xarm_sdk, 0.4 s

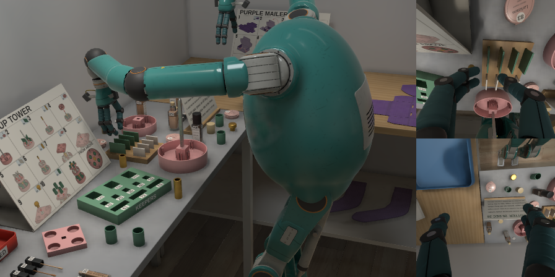R 335 -332 310, 0 -1 -100, 0 100 -1, 126, tips 0 -75 146, 12 74 147, -12 74 147. L 561 136 108, -18 1 -98, 0 -100 -1, 32, tips 0 31 146, 12 -18 147, -12 -18 147. Base. Camera -414 1702 914, 35 -84 -42, -93 -37 -4
right.set_servo_cartesian([334.9, -332.1, 310.0, -179.7, -0.1, -180.0])
right.set_gripper_position(850)
right.move_thumb(0.0, -74.9, 145.6)
right.move_index(11.5, 73.7, 146.7)
right.move_middle(-11.5, 73.7, 146.7)
left.set_servo_cartesian([561.1, 135.8, 108.2, -179.5, 10.3, 0.1])
left.set_gripper_position(214)
left.move_thumb(0.0, 30.7, 146.1)
left.move_index(11.5, -18.3, 147.1)
left.move_middle(-11.5, -18.3, 147.1)
base.move(0.0, 0.0, 0.0)

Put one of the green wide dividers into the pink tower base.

right.set_servo_cartesian([334.5, -331.8, 310.3, -179.7, -0.1, -180.0])
left.set_servo_cartesian([568.6, 131.3, 94.9, -179.4, 10.1, 0.0])
left.set_gripper_position(68)
left.move_thumb(0.0, 13.2, 141.6)
left.move_index(11.5, -5.5, 143.5)
left.move_middle(-11.5, -5.5, 143.5)
base.move(-0.1, 0.0, 0.0)
